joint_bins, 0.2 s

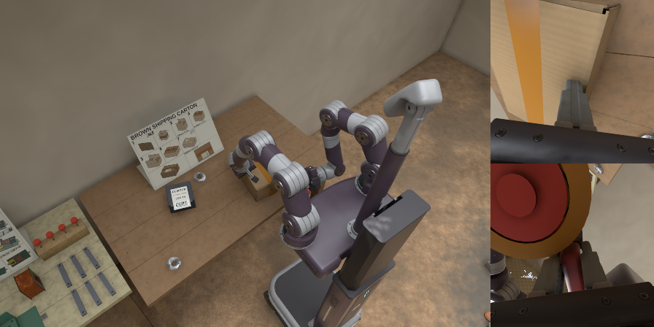R joints -8 30 59 114 -74 -95 -74, 257 55 232, 14 99 -3, -61 7 -79, 27. L joints 1 27 47 79 58 29 -59, 487 107 119, 17 -40 -90, 14 91 -38, 0. Torso joints 772. Base. Camera -360 692 1494, 52 -34 -78, -56 -83 -1

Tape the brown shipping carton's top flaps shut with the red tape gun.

127 124 132 127 131 127 111 42 128 128 128 128 128 128 128 0 128 128 128 128
